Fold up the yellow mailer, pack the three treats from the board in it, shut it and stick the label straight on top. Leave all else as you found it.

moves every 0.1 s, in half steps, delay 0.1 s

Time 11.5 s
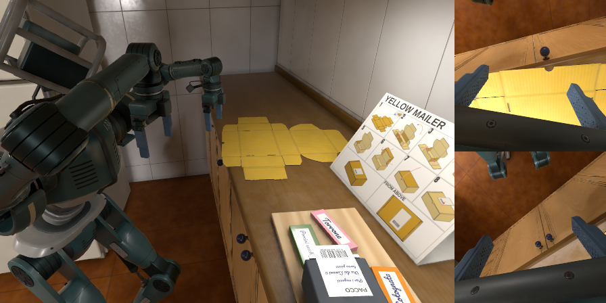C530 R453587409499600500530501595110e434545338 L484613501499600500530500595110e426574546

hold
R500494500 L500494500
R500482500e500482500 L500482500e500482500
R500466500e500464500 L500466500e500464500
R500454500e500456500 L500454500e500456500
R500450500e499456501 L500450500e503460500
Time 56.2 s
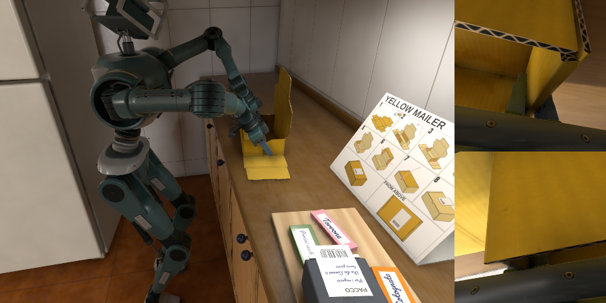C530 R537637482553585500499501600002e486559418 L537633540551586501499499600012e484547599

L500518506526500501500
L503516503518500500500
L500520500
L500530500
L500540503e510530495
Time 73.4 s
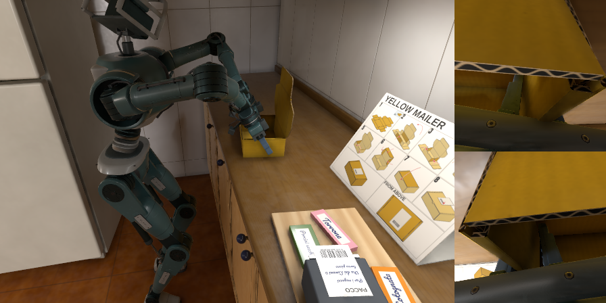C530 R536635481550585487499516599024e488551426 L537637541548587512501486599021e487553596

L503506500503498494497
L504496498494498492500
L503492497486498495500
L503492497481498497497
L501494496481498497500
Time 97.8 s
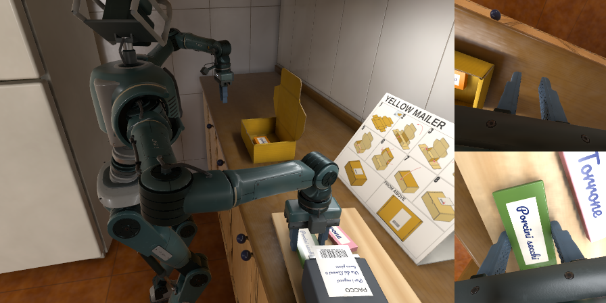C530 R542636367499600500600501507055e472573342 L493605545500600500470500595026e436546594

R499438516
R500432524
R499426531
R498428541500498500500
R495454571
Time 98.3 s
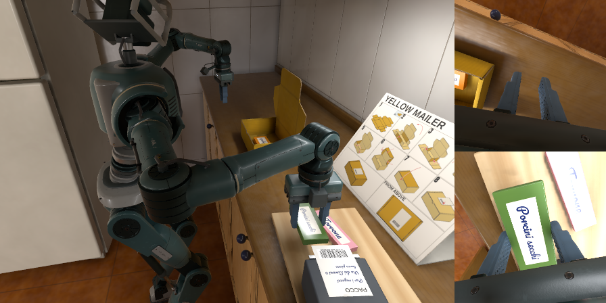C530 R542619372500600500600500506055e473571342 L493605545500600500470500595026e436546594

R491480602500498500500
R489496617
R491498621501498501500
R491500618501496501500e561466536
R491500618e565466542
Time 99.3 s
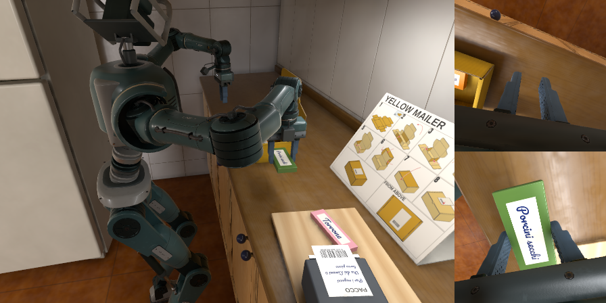C530 R537613430499600500599501511055e504558363 L493605545500600500470500595026e436546594

R491498618501498499500e556474591
R491498618
R491498618501496501500
R492498617
R493498615
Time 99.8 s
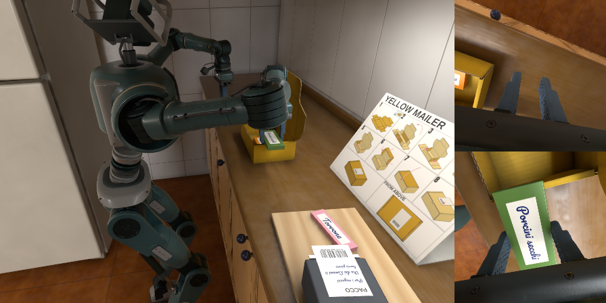C530 R534612463499600500599501514055e518552389 L493605545500600500470500595026e436546594

R493502612501498499500
R496504612
R499506609
R500508602e497502602
R500506562
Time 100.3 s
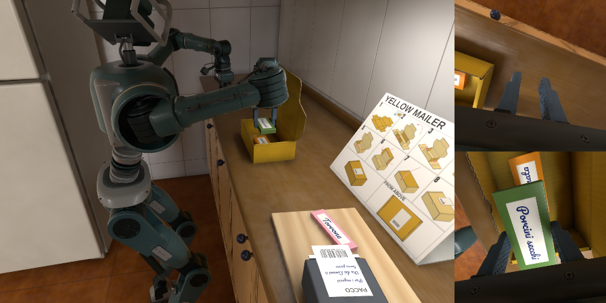C530 R532613494500600500599500515055e523552419 L493605545500600500470500595026e436546594

R501502520
hold
hold
hold
hold
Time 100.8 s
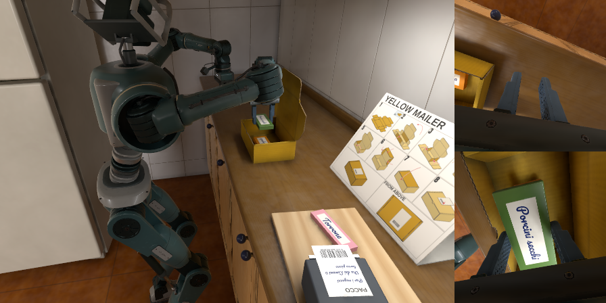C530 R531614502500600500599500515055e522552427 L493605545500600500470500595026e436546594

R501498499
R503498497
hold
hold
hold
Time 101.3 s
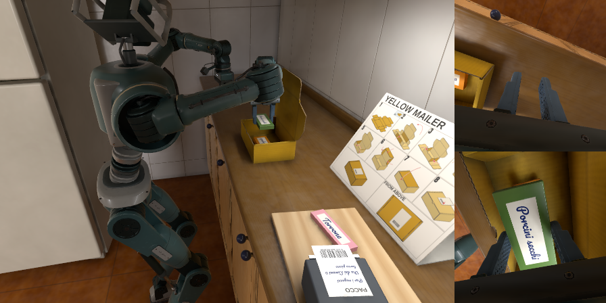C530 R532614502500600500599500515055e522552427 L493605545500600500470500595026e436546594

R501536501
R504572501
R506582503
R506572503
R503554503
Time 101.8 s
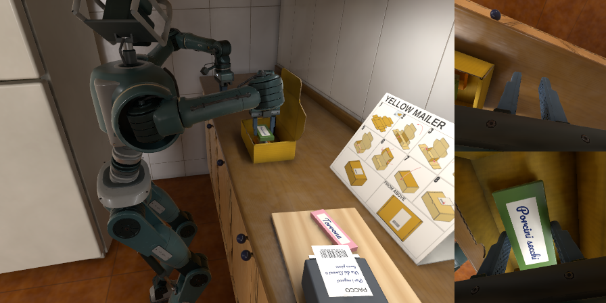C530 R533629502500600500599500515055e523560428 L493605545500600500470500595026e436546594

R501536501
R500516500
hold
hold
hold
R500500500500500500517
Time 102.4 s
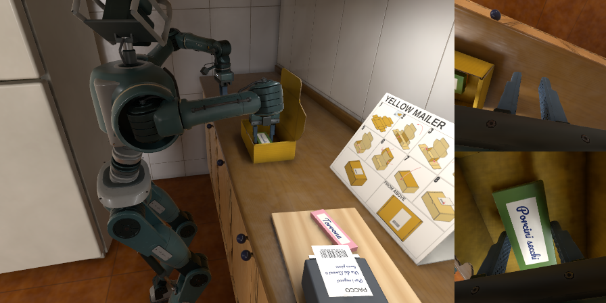C530 R533634502500600500599500515055e524563429 L493605545500600500470500595026e436546594

hold
hold
hold
R500478500
R497440500
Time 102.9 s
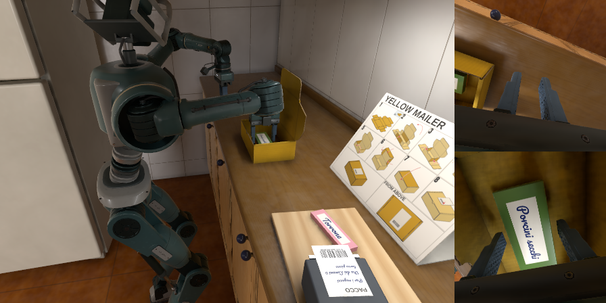C530 R533633502500600500599500515072e524562429 L493605545500600500470500595026e436546594

R497430470500500500497
R501452421
R507472385
R506478376499500501497e490482383
R506478376e480484382
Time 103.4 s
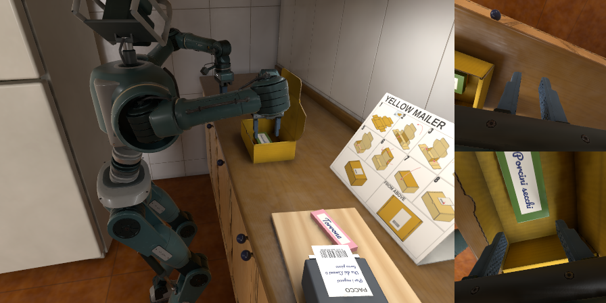C530 R534620481500600500599500515066e523555407 L494605545500600500470500595026e436546594

R508478375500500500497e470490381
R508480375
R506480376499500501497
R510482378499498501500
R515484376497498500497
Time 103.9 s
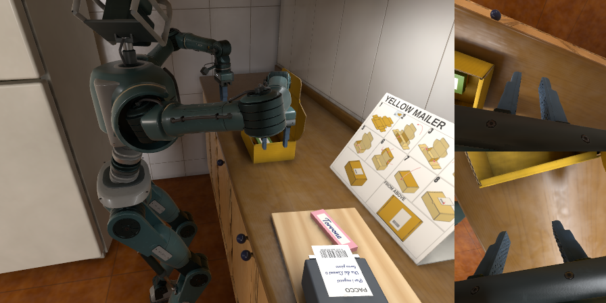C530 R537614447500600501599500515060e512555375 L493605545500600500470500595026e436546594

R523488378499496499500
R533494379500494500497e439516427
R540500380500492500500
R545504381497492500500
R548506384497492500500
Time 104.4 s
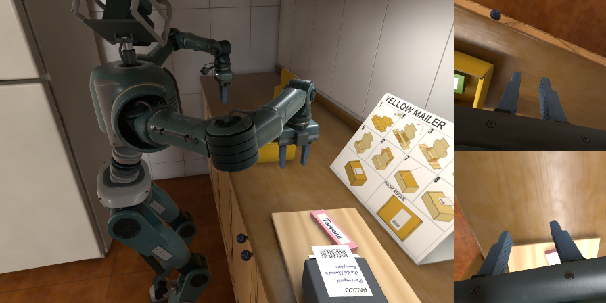C530 R545613418500600501598500520054e500559359 L493605545500600500470500595026e436546594

R549506386499490499500
R549506386499490499500
R549506386499490499500
R538506410499492499500
R518502457
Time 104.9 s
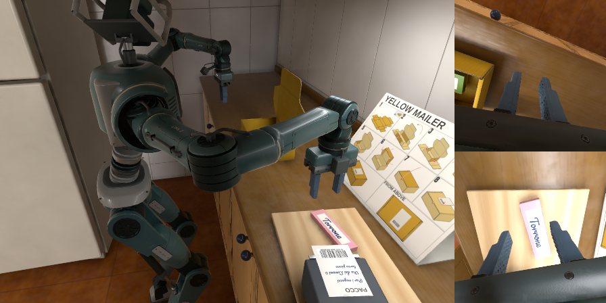C530 R559615385500600501596500529054e492565352 L493605545500600500470500595026e436546594

R504500493
hold
hold
hold
hold
R500500503
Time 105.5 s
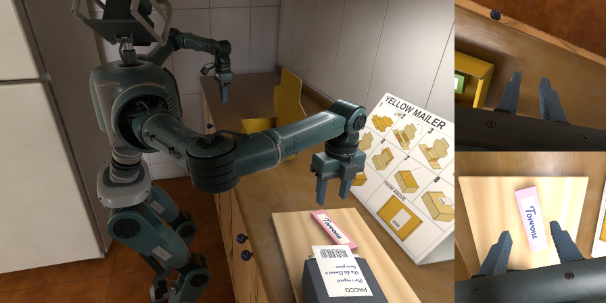C530 R559615384500600500596500530054e492565351 L493605545500600500470500595026e436546594

hold
hold
hold
R506534484
R511570470e499508499
R510580471
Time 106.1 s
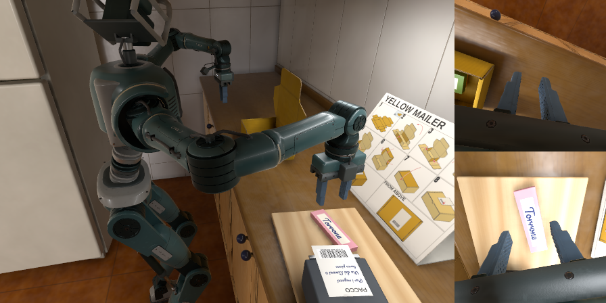C530 R560617383500600500595500530054e492565351 L493605545500600500470500595026e436546594

R508570483500498500500
R504558493
R501542499
R500524500
hold
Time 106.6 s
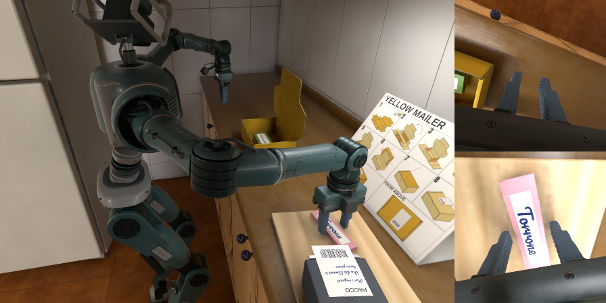C530 R561636379499600500595501531054e492568352 L493605545500600500470500595026e436546594

hold
R500498500501500499497
hold
R500500500500500500500
R501500501500500500497
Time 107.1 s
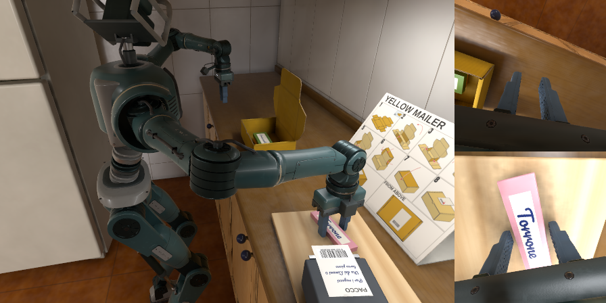C530 R561636379500600500595500531051e492568352 L493605545500600500470500595026e436546594

R500500500
R500500500500500500497
hold
R500500500500500500497
hold
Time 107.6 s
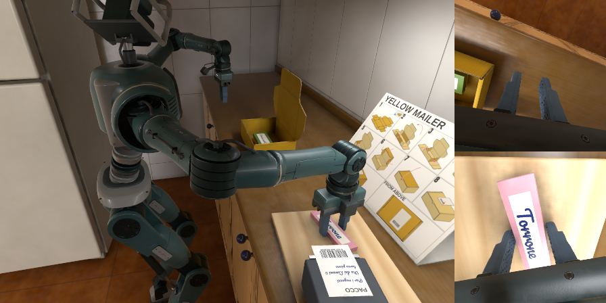C530 R561636379500600500595500531045e492568352 L493605545500600500470500595026e436546594

R500500500500500500497
hold
R500500500500500500497
hold
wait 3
R500462500
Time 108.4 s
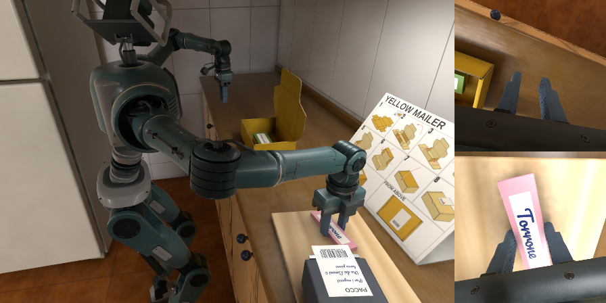C530 R561636379500600500595500531039e492568352 L493605545500600500470500595026e436546594

R500426500
R497408503
R492414512
R481434545499504501500
R466460583499508501500e507484507
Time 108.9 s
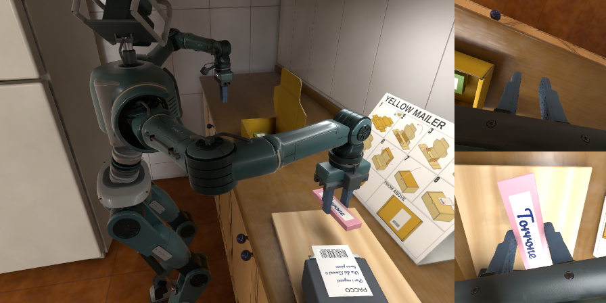C530 R560617381500600500595500530039e491565351 L493605545500600500470500595026e436546594

R457480604500508500500e509482508
R454492612501508501500
R452498613501508501500
R454498612501510501500
R454498614501510501500
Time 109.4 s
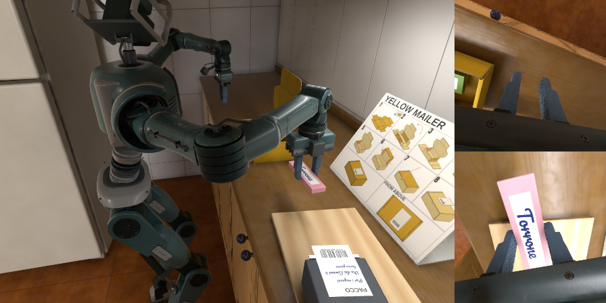C530 R547612412500600500598500521039e497561356 L493605545500600500470500595026e436546594

R455498616501508501500e546476547
R462500614501506501500e550472555
R469500615500506500500
R479500613
R485502613501502501500
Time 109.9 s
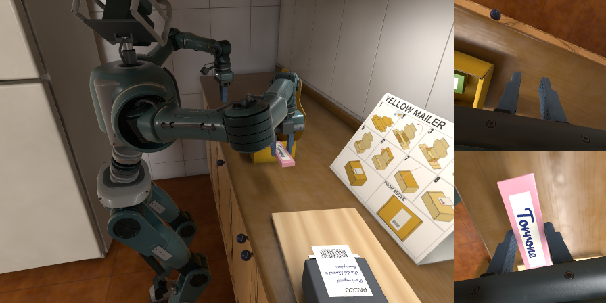C530 R537612444500600499599500516039e511554373 L493605545500600500470500595026e436546594

R489502614
R492502614e542484600
R492502614e535486604
R492502614e527488605
R493502612
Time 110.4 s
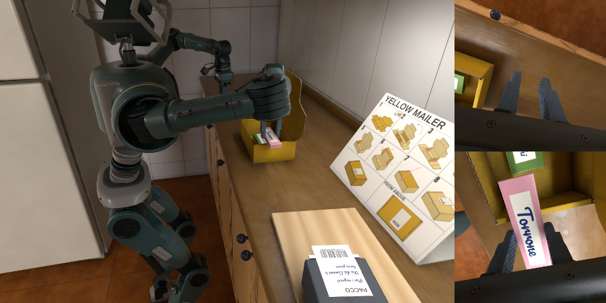C530 R534613472500600500599500515039e520551395 L493605545500600500470500595026e436546594

R493502612
R492502614
R493502607
R496500564
R500498521
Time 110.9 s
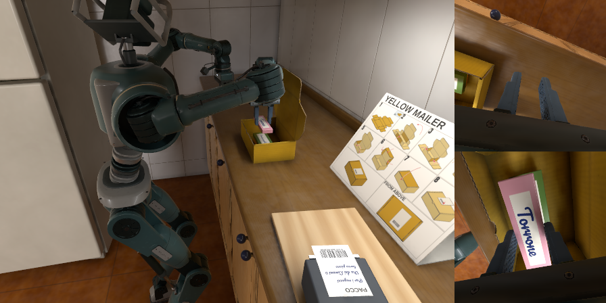C530 R531614501500600500599500515039e522552425 L493605545500600500470500595026e436546594

hold
hold
hold
hold
hold
R503498497
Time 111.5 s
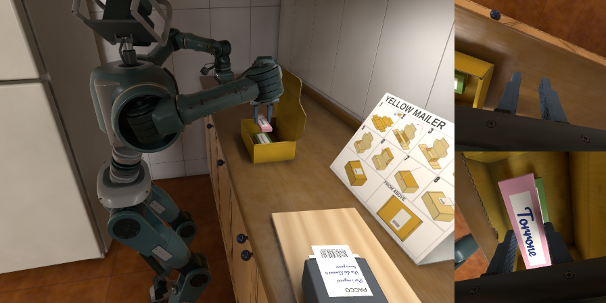C530 R531614502500600500599500515039e522552428 L493605545500600500470500595026e436546594

hold
hold
R500500500
hold
R501516499
R504546498
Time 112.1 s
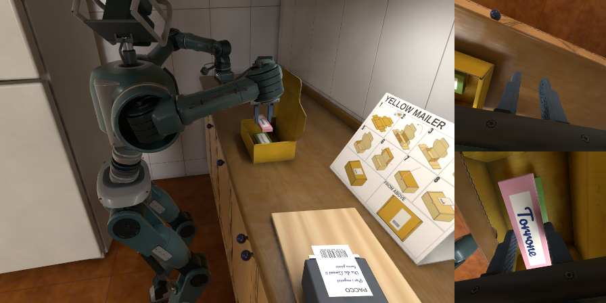C530 R532615502500600500599500515039e522552427 L493605545500600500470500595026e436546594

R506564500
R506560500
R506546500
R503536500
R500522500
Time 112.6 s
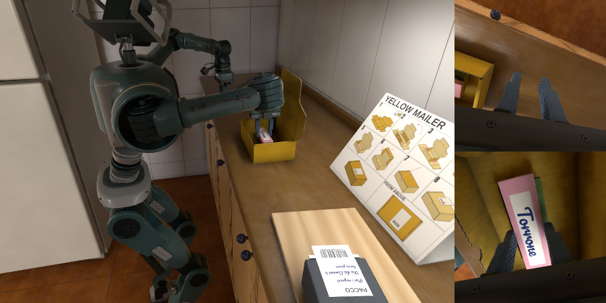C530 R533629502500600500599500515039e523560428 L493605545500600500470500595026e436546594

hold
hold
hold
R500506500499500501517
hold
hold
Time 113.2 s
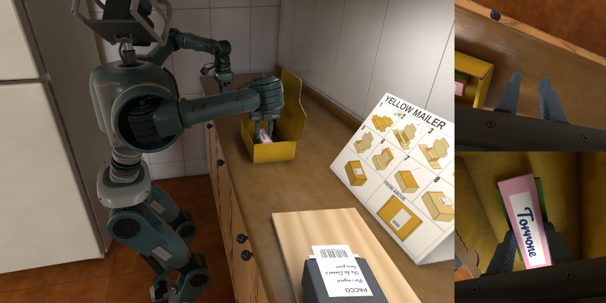C530 R533630502500600500599500515049e523561428 L493605545500600500470500595026e436546594

hold
hold
hold
R499482499
R496452499
R494424497500498500497
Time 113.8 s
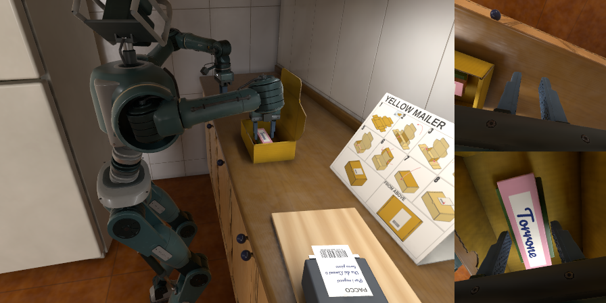C530 R533628501500600500599500515056e523558428 L494605545500600500470500595026e436546594

R493408493500494500500e491448486
R492418476500478500500
R489448450500456500497
R488474433500442500500
R489490428500438500500
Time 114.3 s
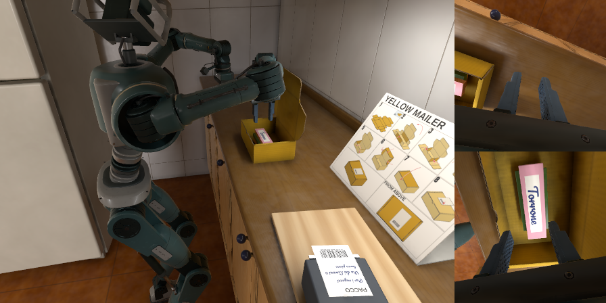C530 R531609494500600500592500538050e522550417 L493605545500600500470500595026e436546594

R491496430499438499500
R489498431499438499500
R489498428499436499497
R488496427499436501500
R488496427499436501500e482506430
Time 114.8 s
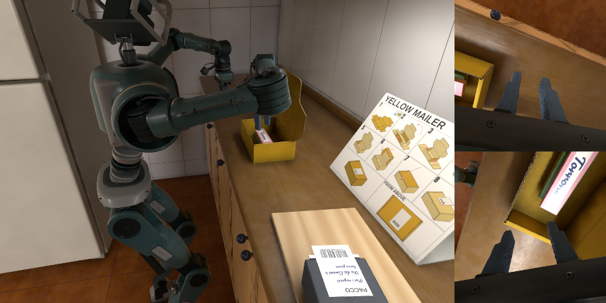C530 R528607474500600500555499584047e521552397 L493605545500600500470500595026e436546594

R489498428499436499500e478506432
R489496431499436499500e477510436
R489496431499438499500e474512436
R491496430500438500497e470514438
R489498428497436500497e467516438
